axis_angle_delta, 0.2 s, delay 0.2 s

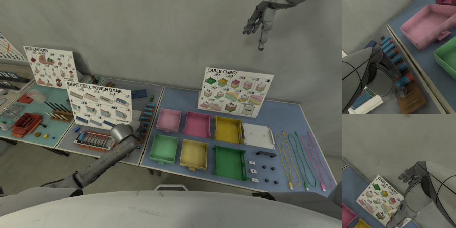R 630 -294 557, 0 0 -100, 100 0 0, 104, tips 9 -10 133, 25 112 135, 7 113 135, -11 113 131. L 500 205 28, 0 0 -100, -98 21 0, 13, tips 15 -30 134, 16 -71 135, 7 -47 80, -11 -44 71. Base. Camera 127 0 789, 57 1 -82, 1 -100 0

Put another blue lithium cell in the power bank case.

right position: 0.0 0.0 0.0
left position: 0.0 0.0 0.0; gripper: 0.7; thumb: 0.0 -0.3 0.0; index: 0.0 0.6 0.0; middle: 0.0 0.0 -0.1; ring: 0.0 0.0 0.0
base: 0.0 0.0 0.0
